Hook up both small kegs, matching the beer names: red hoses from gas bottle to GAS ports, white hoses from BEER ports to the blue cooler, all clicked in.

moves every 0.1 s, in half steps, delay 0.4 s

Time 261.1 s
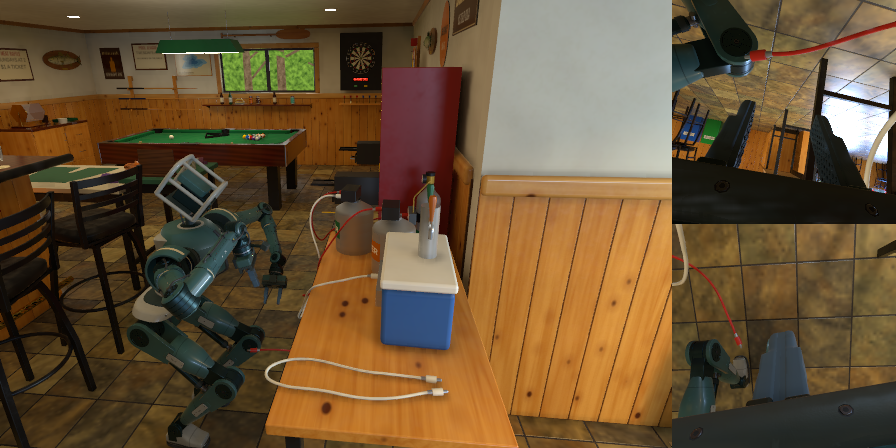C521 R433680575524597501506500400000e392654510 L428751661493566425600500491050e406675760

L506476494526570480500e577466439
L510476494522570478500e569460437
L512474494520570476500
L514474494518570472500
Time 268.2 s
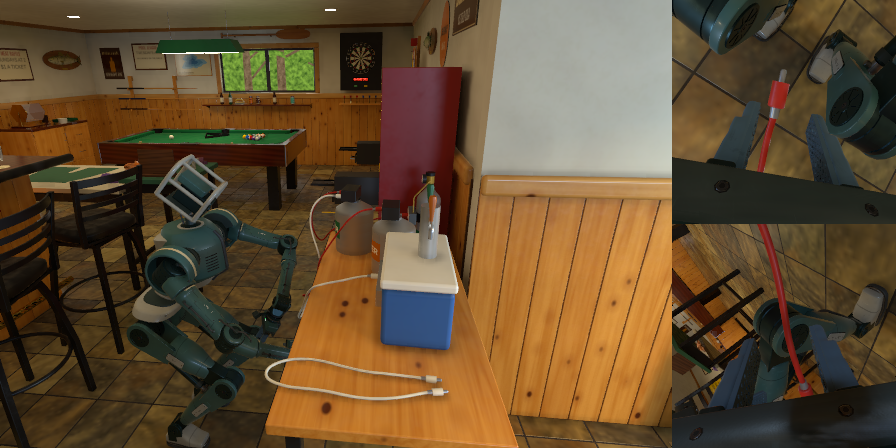C521 R444788622460548578494583445044e409720554 L418775625450587501475485596042e445692691

R481522534
R488514522
hold
hold
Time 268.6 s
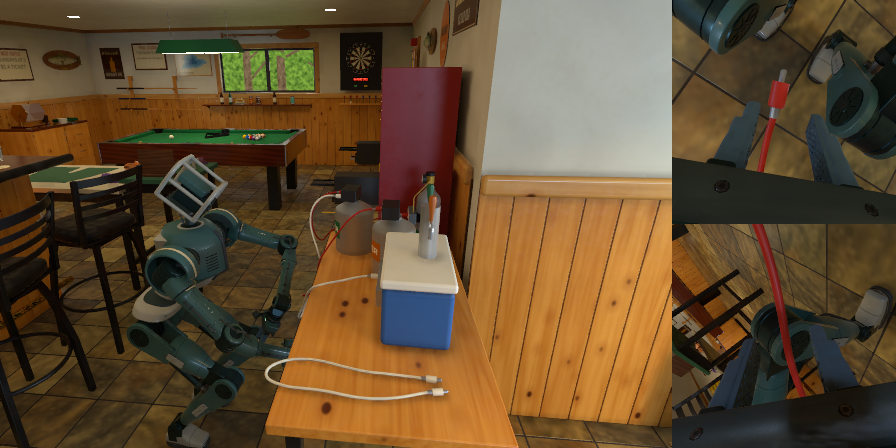C521 R441791628460548578494583445044e408722559 L418775625450587501475485596042e445692691

R500500500500500500460
R500500500500500500460
R500500500500500500460
hold
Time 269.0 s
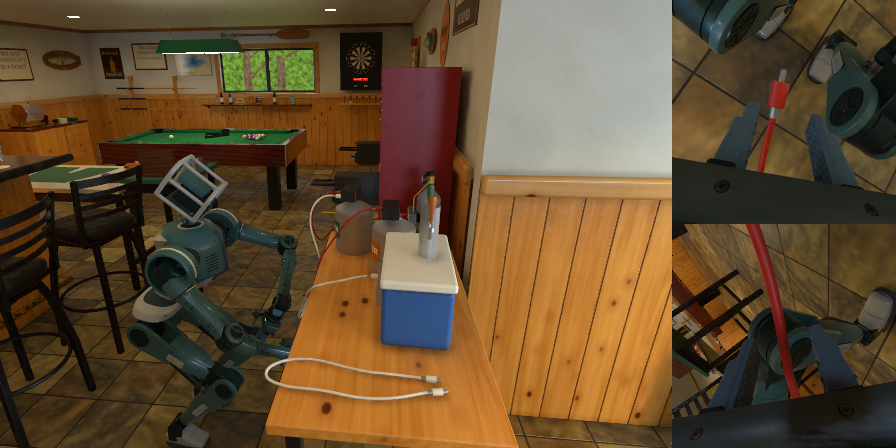C521 R438795634460548578494583445044e407724562 L418775625450587501475485596042e445692691

hold
hold
R500500500500500500464
hold
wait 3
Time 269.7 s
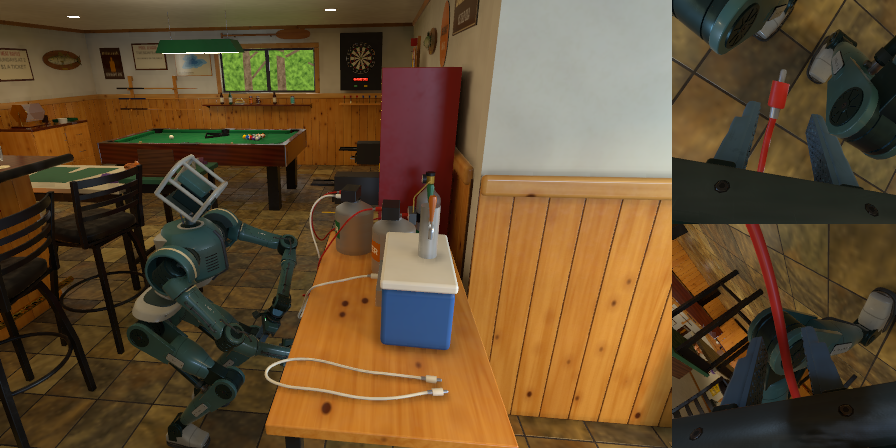C521 R438795634460548578494583445031e407724562 L418775625450587501475485596042e445692691

hold
R500498500498500502500
R500484498494500514500
R498472498490500526500
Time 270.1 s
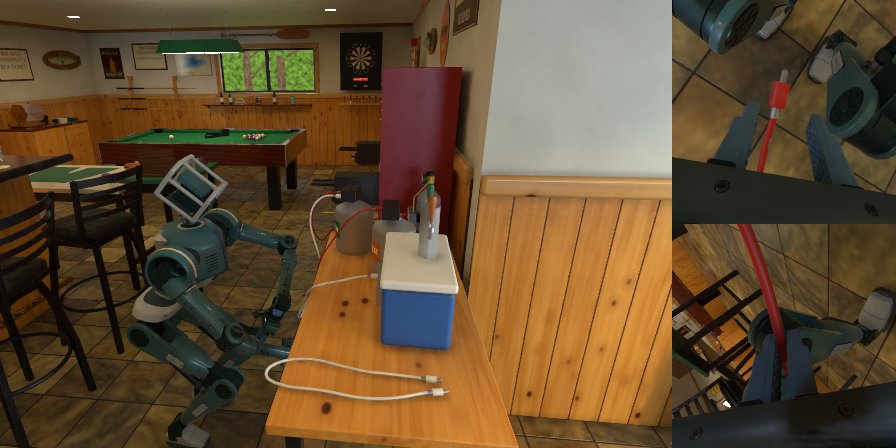C521 R438795634460548578494583445007e407724562 L418775625450587501475485596042e445692691

R498478500492498520500
hold
R500498500500500502500
hold
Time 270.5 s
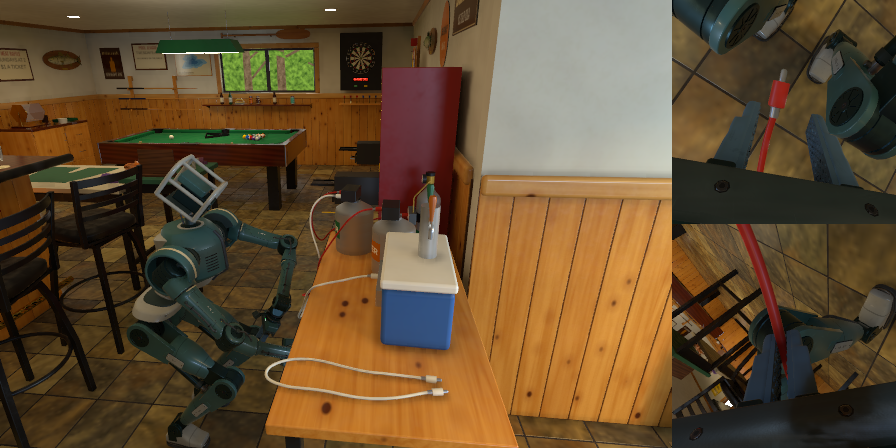C521 R438794634458548577490582444007e408724562 L418775625450587501475485596042e445692691

hold
hold
hold
hold
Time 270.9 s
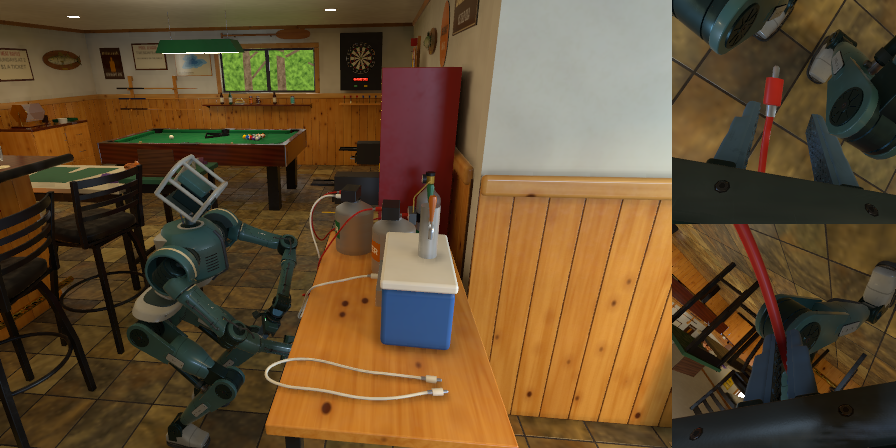C521 R438791634453546575483579441007e409722563 L418775625450587501475485596042e445692691

R500494500498500506500
R498490500494500512500
R498486500494500514500
R498488500496500512500
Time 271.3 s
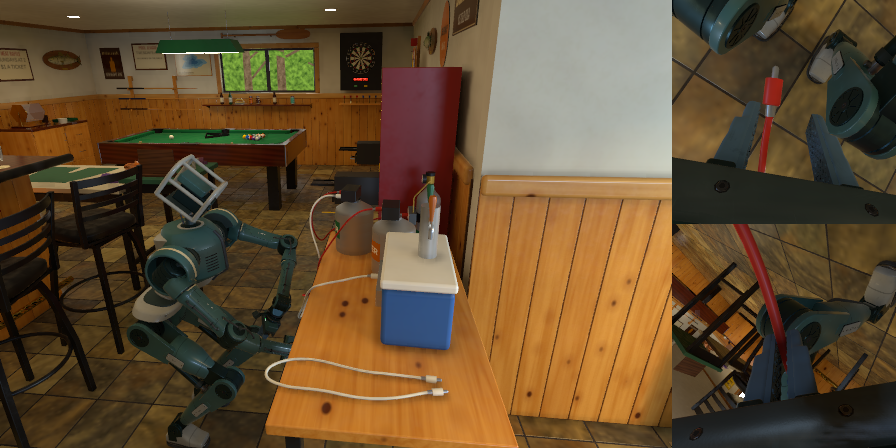C521 R438791634453546575483579441007e409722563 L418775625450587501475485596042e445692691

R500492500498500508500
hold
hold
hold
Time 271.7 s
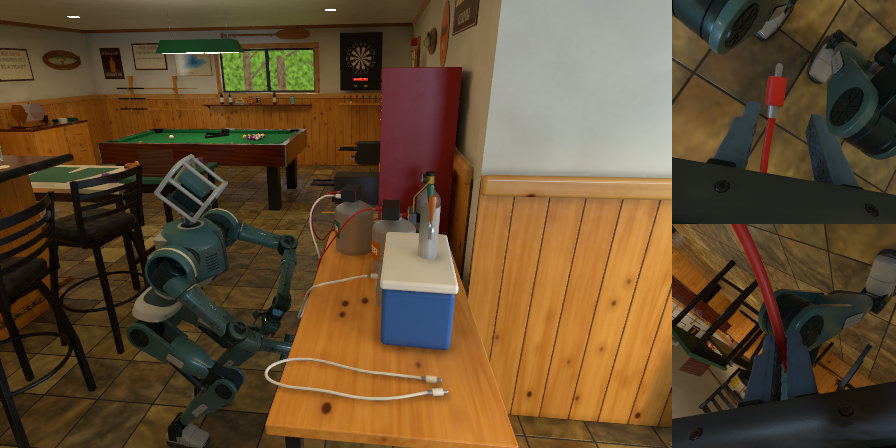C521 R437790634451545574479576439007e410722564 L418775625450587501475485596042e445692691

hold
hold
R500500502
hold
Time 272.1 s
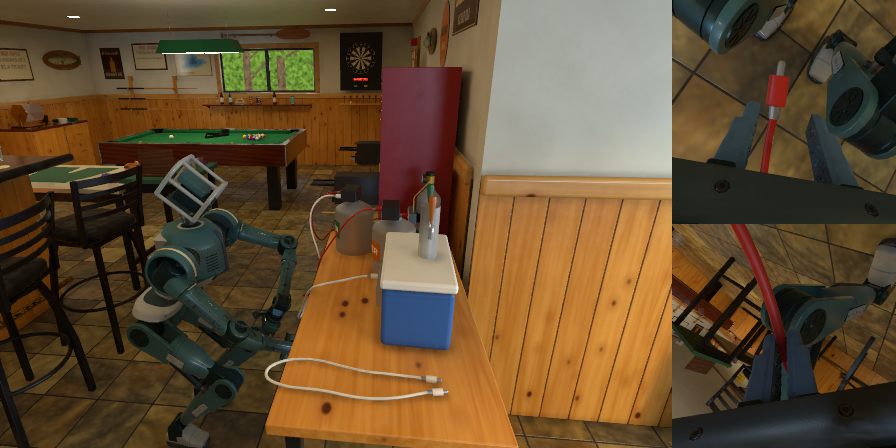C521 R437788633449544574475575438007e411721565 L418775625450587501475485596042e445692691

hold
hold
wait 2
L486516492492494498500
L474530486486488496500
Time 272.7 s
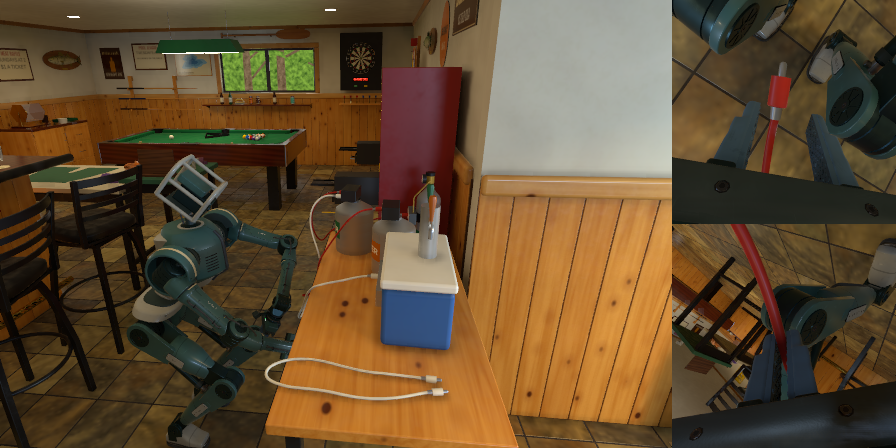C521 R437788634449544574475575438007e411721565 L418775625450587501475485596042e445692691

L470530486488488496500
L478520490490490498500
L488510494
L498504498
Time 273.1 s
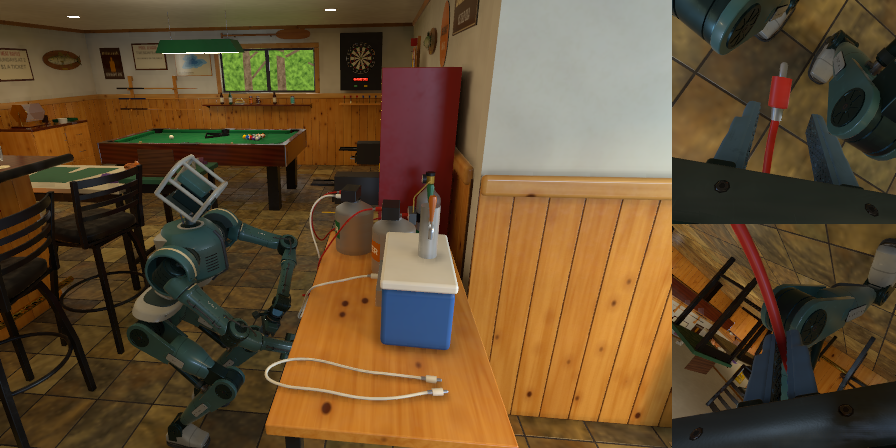C521 R437788634449544574475575438007e411721565 L417776624451587498474487596042e445693691

hold
hold
L500500500500500500460
L500500500500500500460
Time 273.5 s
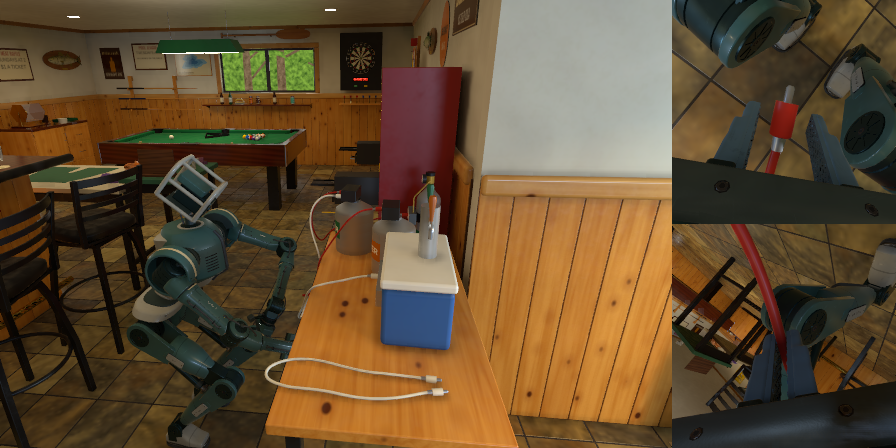C521 R437788634449544574475575438007e411721565 L412781622452587488467495594042e444697694

L500500500500500500460
L500500500500500500467
hold
hold
hold
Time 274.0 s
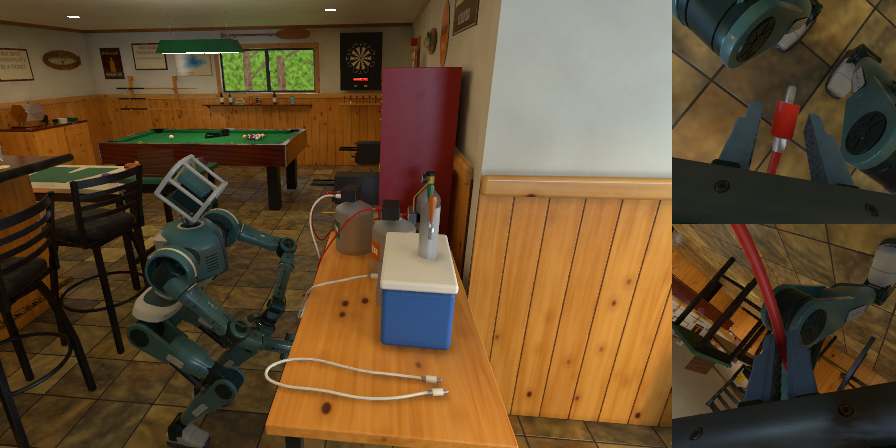C521 R437788634449544574475575438007e411721565 L412781622453587488467495594033e444697694

hold
R500500500500500500533
hold
hold
hold
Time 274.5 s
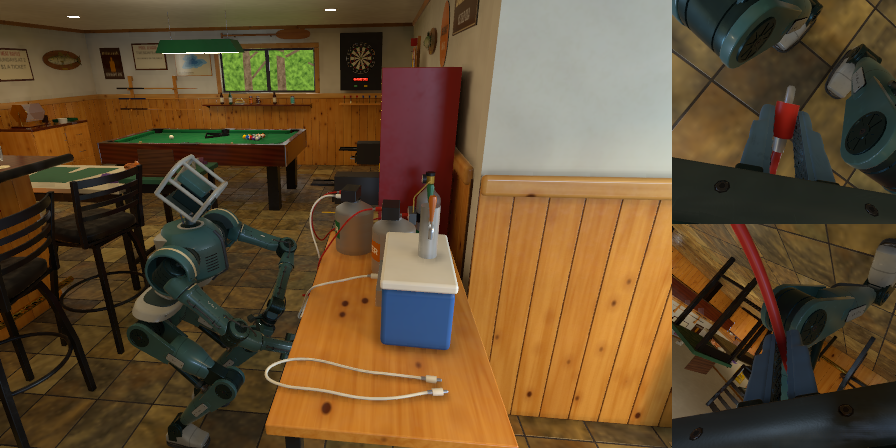C521 R437788634449544574475575438007e411721565 L412781622453587488467495594018e444697694

hold
hold
R510492486
R525476462e516480480
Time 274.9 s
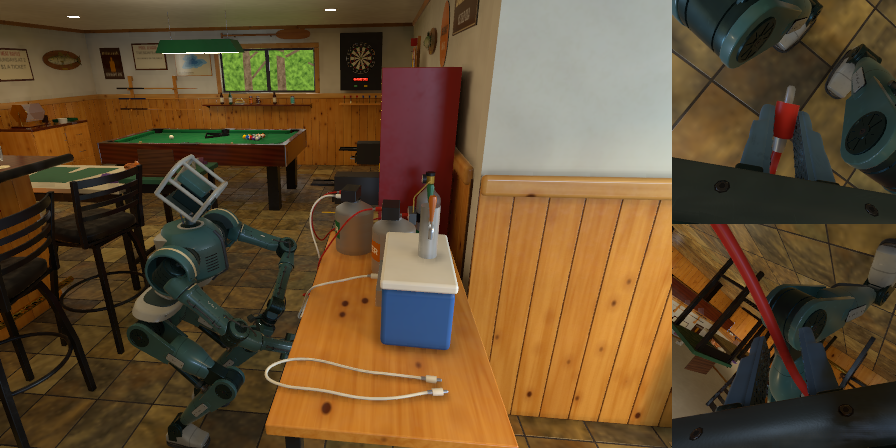C521 R437788634449544574475575438027e411721565 L412781622452587488467495594018e444697694

R531458439496502500500 L502484514498490498500
R517444432490504498500 L509454542494472496500e507456578
R493434436486506496500 L517438554494458496500
R471432444482506494500 L523440544496456498500
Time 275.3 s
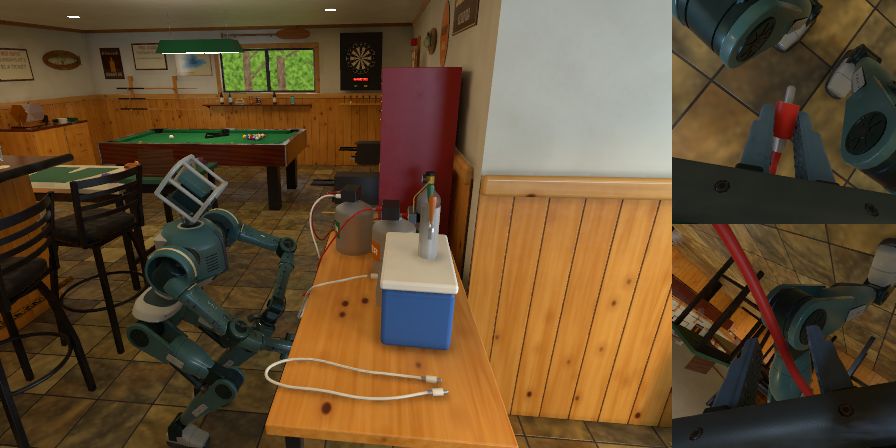C521 R438788633449544574475575438040e411721565 L412781622452587488467495594018e444697694

R459432453482506494500 L525448532498458498500
R453426451478508492500 L530450528500454498500
R451416447474510490500e460424403 L536448529500448500500
R455408443472512488500e459414413 L540446529500446500500
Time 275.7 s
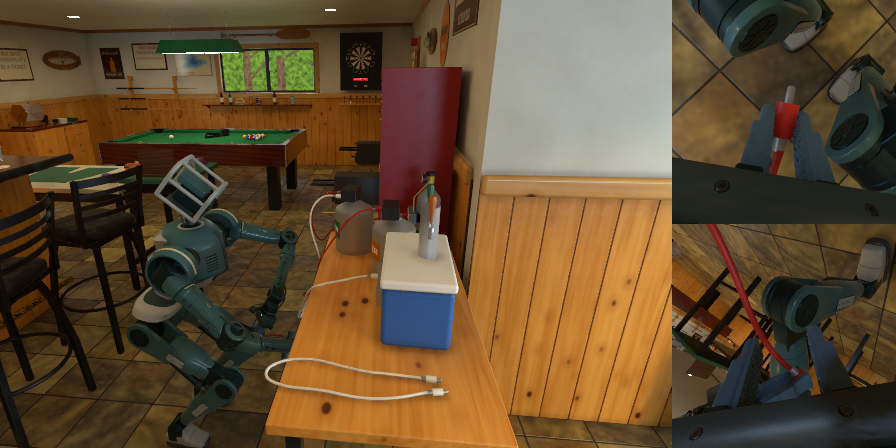C521 R441777620452550572475571434040e411714547 L414773629458588477451499587018e444690707

R461404443472512486500 L542446527500446500500
R469402442470510484500 L542446523500446500500
R475400442470510482500 L542444521500446500500
R481398440468510481500 L540440517500446500500e473468542
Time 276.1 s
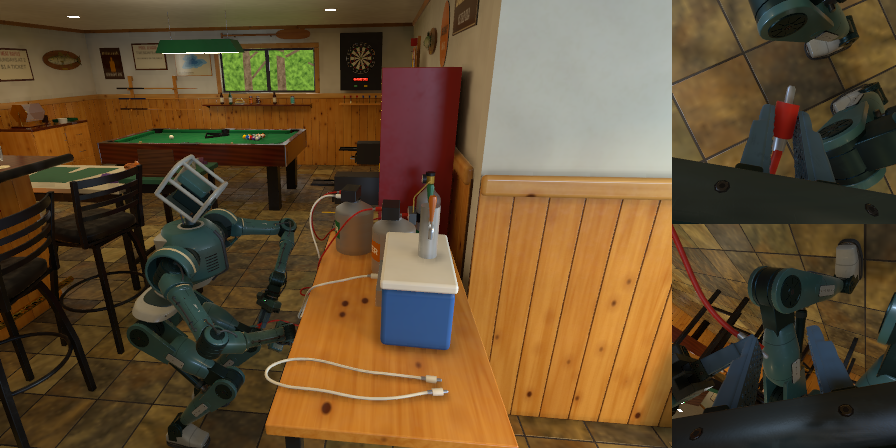C521 R433761609460564565474560425040e403701525 L421762635469588464424500565018e441682723

R485398440468510481500 L540438511500444502500e479466532
R491396442468508479500 L540436505500444502500
R497396442466508477500 L540434501500446500500
R505394442466508475500 L540432495500446500500
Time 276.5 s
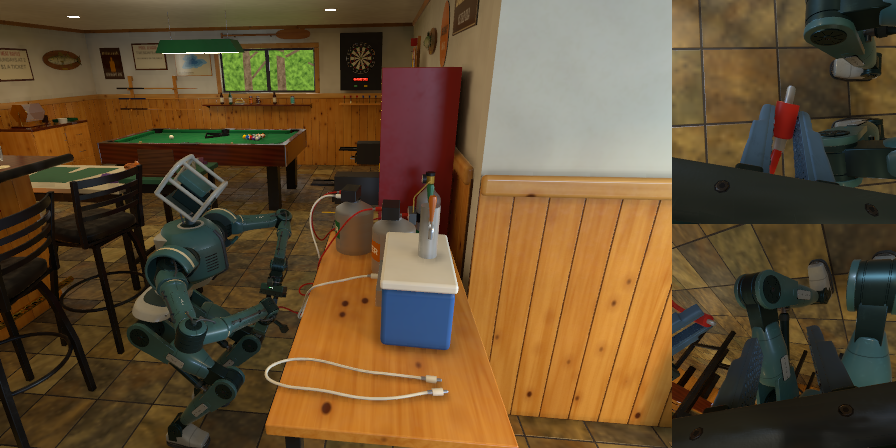C521 R426740596474581552473546415040e393684511 L429750641486588454405501531018e434675736

R511392442466506475500e490440498 L540430491498444500500
R523390444466506473500e500440504 L538426483498444498500
R533388447464506471500e512448508 L538422479498444498500
R541390451463504469500e520450514 L536420475498446500500
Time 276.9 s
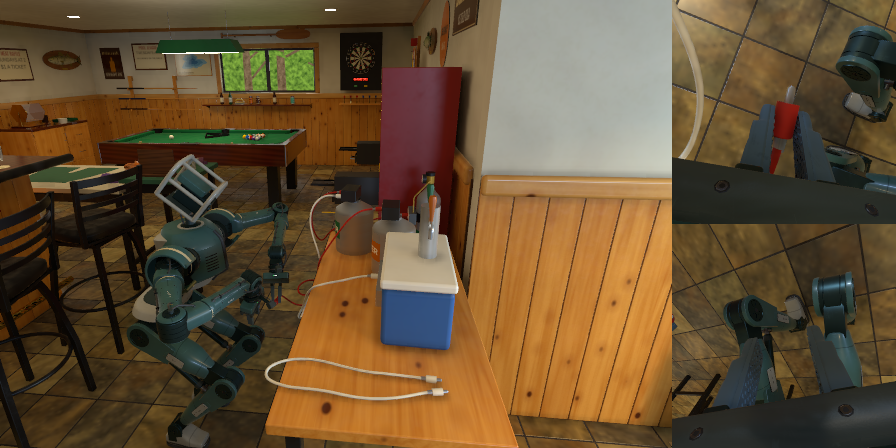C521 R424721585490593535473532409040e385671505 L437738642502587451400500496018e430669741

R543394455468502471500 L536422475498446500500
R530428472478500480500 L536422475498444498500
R512472488 L534424477498446498500e523444442
R504498498498500498500 L522450486500466498500e513460460
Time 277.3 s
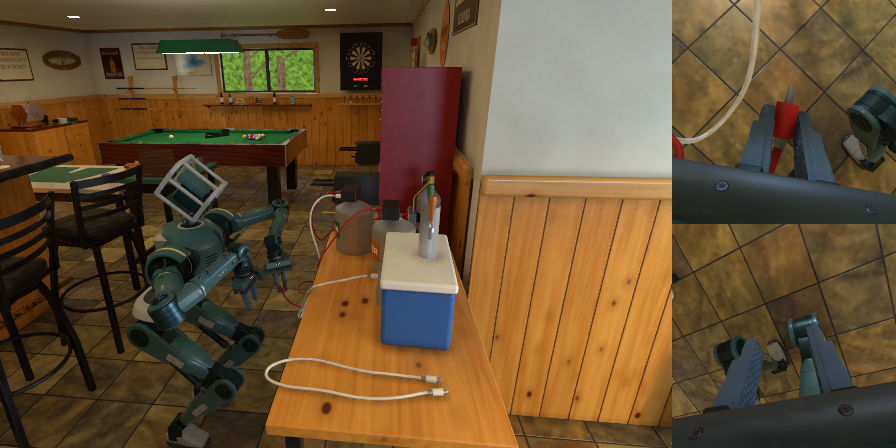C521 R428695572514599508472511405040e384659505 L446721639524586456412501453018e433663738

L508480494
R500500502 L502498500500498500500
hold
hold
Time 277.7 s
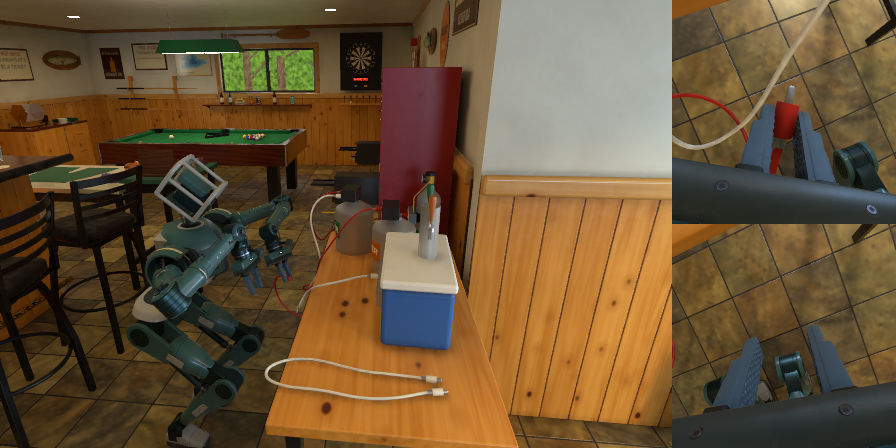C521 R435680566528596492472500404040e386652507 L453704634541585467437500422018e438653727

hold
hold
hold
hold
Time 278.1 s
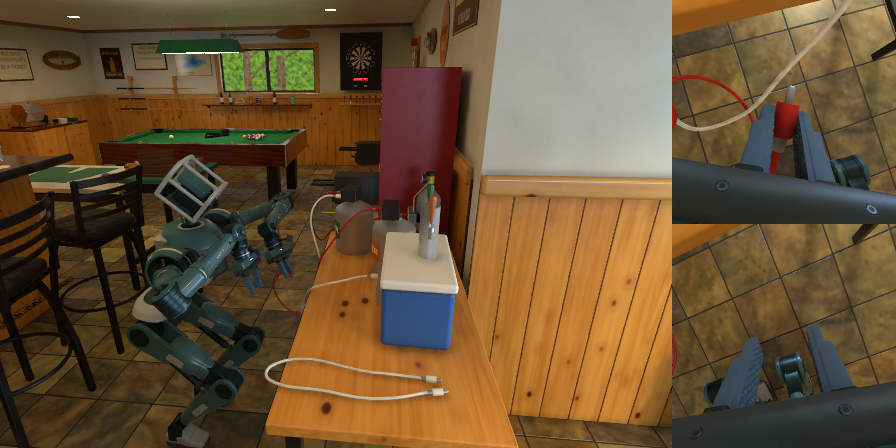C521 R435680566528596492471500404040e386653508 L454702633543585470442500419018e439651725

hold
hold
hold
hold
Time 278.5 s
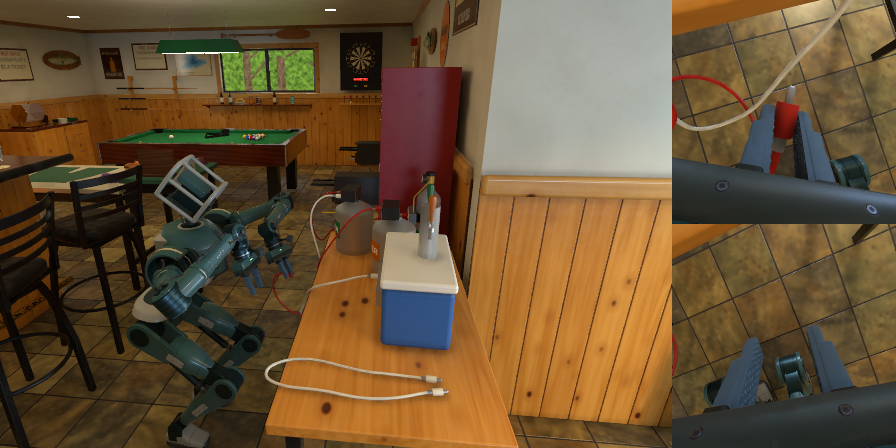C521 R435680566528596492472500404040e386653508 L454702633543585470442500419018e439651725

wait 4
R500498500 L500498500
R500492500e500490500 L500492500e500492500
R500484500e500482500 L500484500e500482500
R500478500e500474500 L500476500e500474500
R500472500e500470500 L500470500e500470500
R500462500e502464500 L500462500e500464500
R500454500e502458500 L498456500e500458500
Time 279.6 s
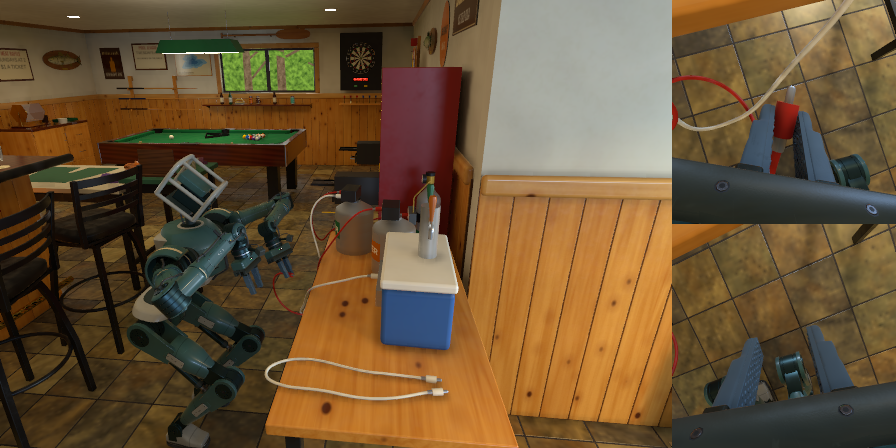C521 R435679566528596492472500404040e386652508 L454700633543585470442500419018e439650725

R500450500e502452502 L500450500e498452500
R500450500e502454502 L500450500e498452500
R500456500e502456502 L500454500e500456500
R500456500e500456500 L500456500e500456500
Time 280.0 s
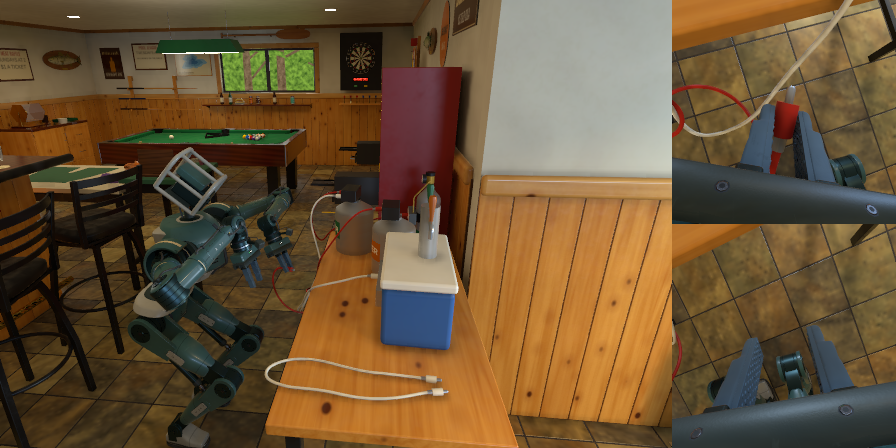C521 R435672566528596492472500404040e386646508 L454693633543585469442500419018e439644725

R500458500e500456500 L500458500e500458500
R500458500e500458500 L498458500e500458500
R500458500e502458500 L500458500e500458500
R500456500e500456500 L500456500e500456500
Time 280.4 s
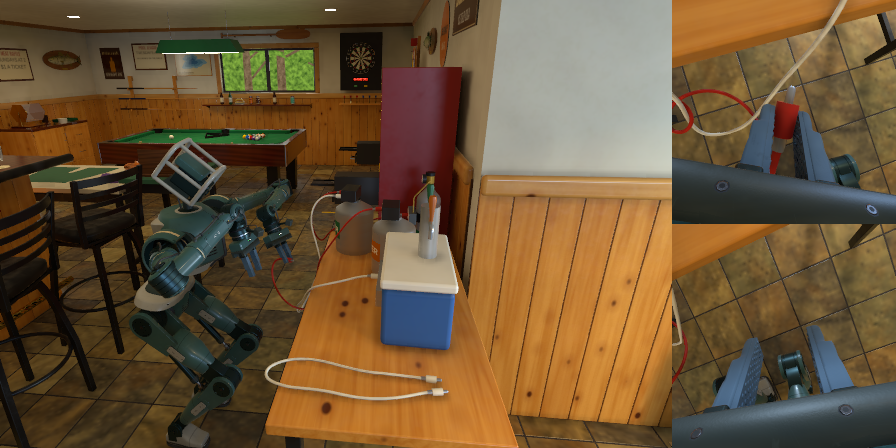C521 R435663566528596492472500404040e387636508 L454684633543585470442500419018e439634725

R500458500e500456500 L500458500e500456500
R500456500e500456500 L500456500e500456500
R500458500e500458500 L500458500e500458500
R500460500e500458500 L500460500e500460500
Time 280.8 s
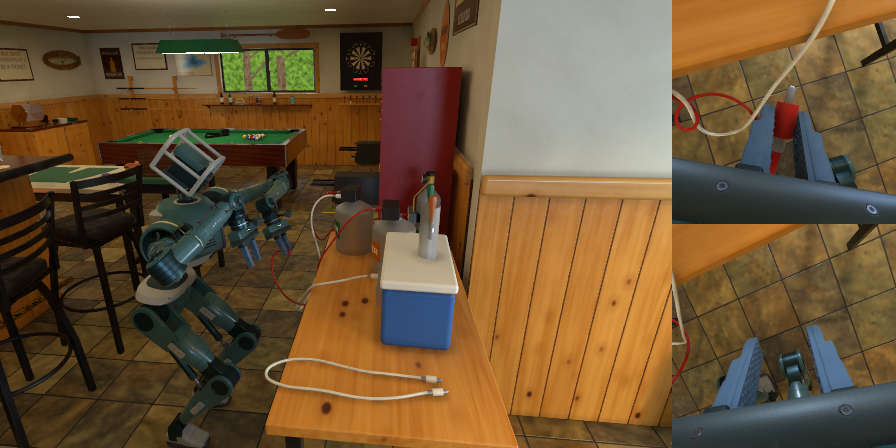C521 R435653566528596492472500404040e387627508 L454675633543585470442500419018e439625725

R500458500e500458500 L498458500e500458500
R500456500e500458500 L498456500e500456500
R498458500e500458500 L500458500e500458502
R500460500e500458500 L500460500e500458502
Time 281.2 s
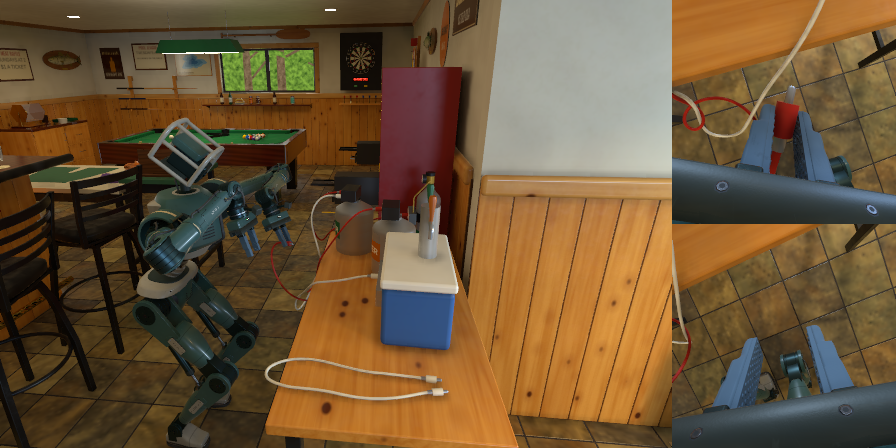C521 R435643566528596492472500404040e387617508 L454665633543585470442500419018e439616725

R500458500e500458500 L500458502e500458502
R500454500e502456500 L500454502e500456502
R500454500e500454500 L500454500e500454500
R500458500e500456500 L500458500e500456500
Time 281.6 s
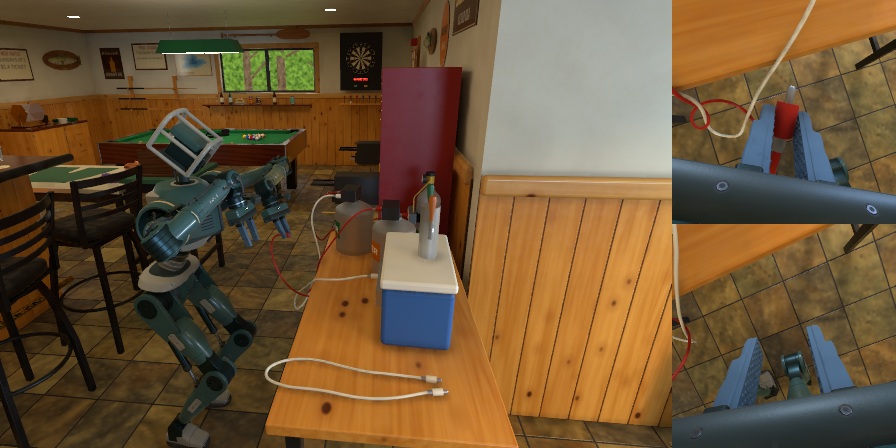C521 R435635566528596492472500404040e387609508 L454657633543585469442500419018e439607725

R500460500e500458500 L500458500e500456500
R500456500e500456500 L500456500e500456500
R500456500e500456500 L500456500e500456500
R500458500e500456500 L498458500e500456500
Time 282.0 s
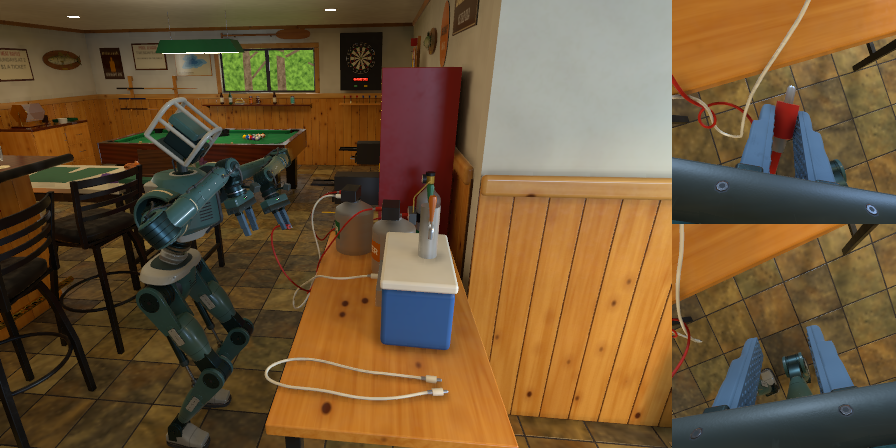C521 R435626566528596492472500404040e387599508 L454647634543585469442500419018e439597725

R500456500e500456500 L498456500e500456500
R500456500e500456500 L500456500e500456500
R500456500e500456500 L500456500e500456500
R500458500e500458500 L500456500e500456500
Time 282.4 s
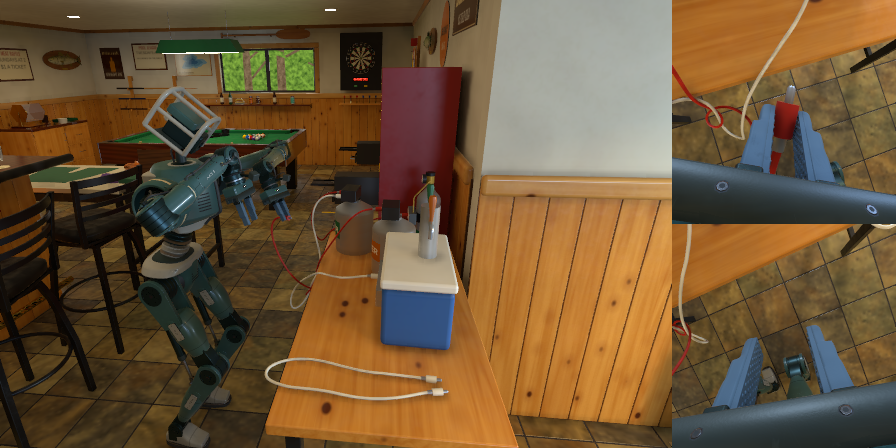C521 R435617566528596492471500404040e387590508 L454638634543585469442500419018e439588725

R500458500e500458500 L500456500e500458500
R500462500e500460500 L500460500e500460500
R500468500e500462498 L500468500e502462500
R500474500e498468498 L498476500e502468500
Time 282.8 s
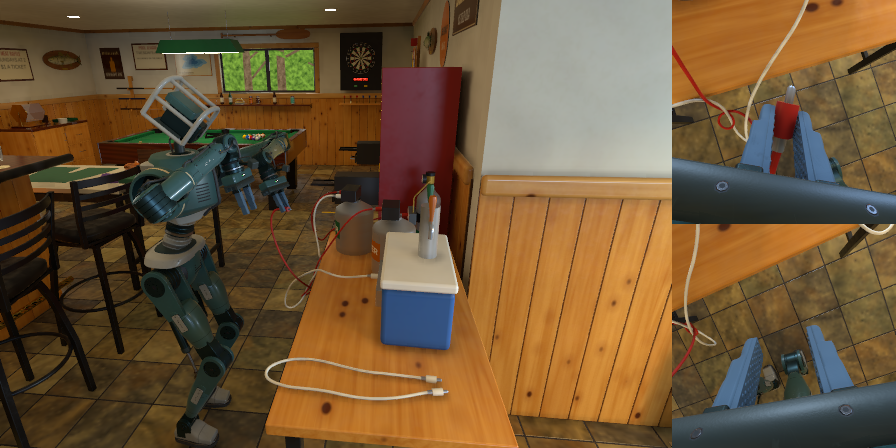C521 R435608566528596492472500404040e387581508 L454629634543585470442500419018e439579725

R500482500e498478498 L498482500e500476500
L500490500
R500496500
hold
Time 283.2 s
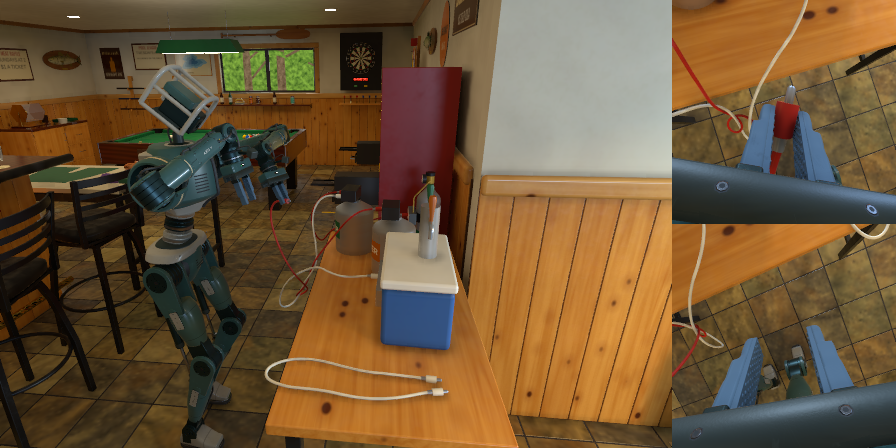C521 R435599566528596492472500404040e387572508 L454620633543585469442500419018e439570725

hold
hold
hold
hold
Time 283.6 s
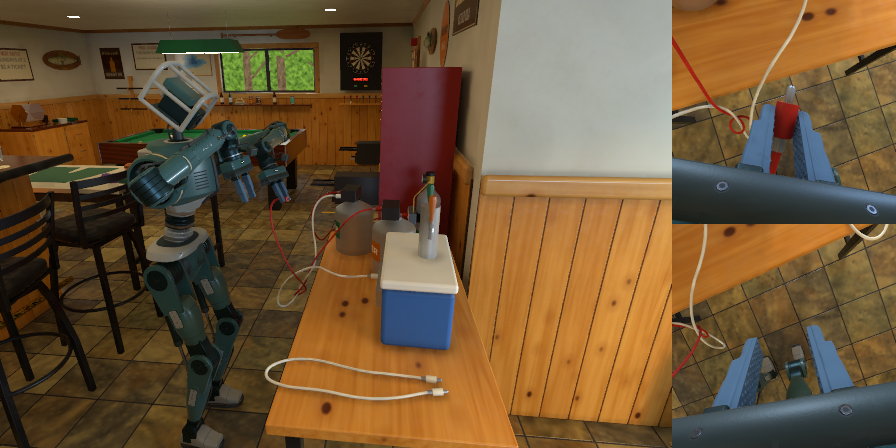C521 R435598566528596492472500404040e386570507 L454619633543585469442500419018e439568725

hold
B504503500
B510508500
L502500502500500502500 B517515500
B522520501
R502500502 B528525501
B533529501
